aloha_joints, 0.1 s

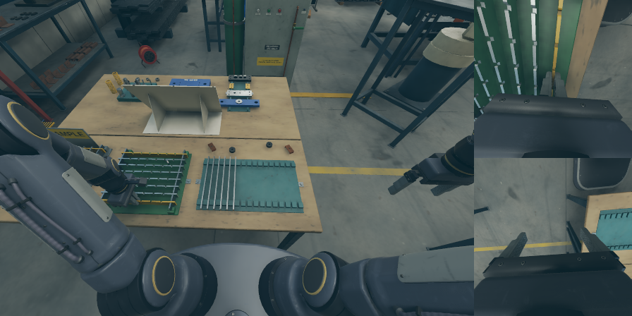R joints 21 -1 -19 98 -17 70 -36, 294 -488 259, 0 0 -100, 0 100 0, 110. L joints 13 26 -28 117 -8 27 59, 331 409 42, 0 0 -100, -100 0 0, 5. Torso joints 522. Base. Camera 45 2 723, 60 2 -80, 3 -100 0
[0.232, 0.459, -0.486, 2.038, -0.136, 0.479, 1.031, 0.04, 0.371, -0.016, -0.323, 1.712, -0.289, 1.229, -0.627, 1.00, 0.522, 0.000, 0.000, 0.000]

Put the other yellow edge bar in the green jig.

[0.233, 0.465, -0.485, 2.040, -0.134, 0.473, 1.032, 0.15, 0.370, -0.016, -0.323, 1.711, -0.289, 1.231, -0.627, 1.00, 0.522, 0.000, 0.000, 0.000]
